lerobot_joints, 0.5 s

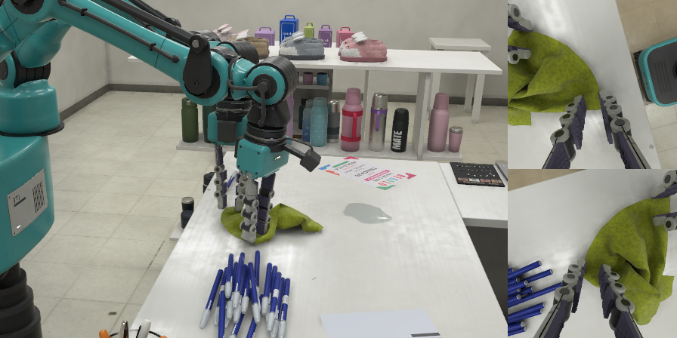R joints 12 53 111 2 96 -165, 681 -313 948, -10 6 -99, 46 89 0, 20. L joints -31 53 112 6 87 -66, 621 -203 948, -1 -12 -99, -99 11 0, 20. Torso joints 166. Camera 801 -1243 1402, -12 93 -35, 99 13 1
{"right_j1.pos": 12.4, "right_j2.pos": 53.5, "right_j3.pos": 111.1, "right_j4.pos": 1.9, "right_j5.pos": 96.1, "right_j6.pos": -165.0, "right_grip.pos": 18, "left_j1.pos": -30.6, "left_j2.pos": 53.0, "left_j3.pos": 111.7, "left_j4.pos": 6.3, "left_j5.pos": 87.0, "left_j6.pos": -66.0, "left_grip.pos": 17, "t1.pos": 165.9}

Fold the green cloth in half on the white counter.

{"right_j1.pos": 12.4, "right_j2.pos": 54.3, "right_j3.pos": 112.2, "right_j4.pos": 1.9, "right_j5.pos": 96.2, "right_j6.pos": -165.0, "right_grip.pos": 17, "left_j1.pos": -30.7, "left_j2.pos": 53.7, "left_j3.pos": 112.8, "left_j4.pos": 6.3, "left_j5.pos": 87.0, "left_j6.pos": -66.0, "left_grip.pos": 17, "t1.pos": 165.9}
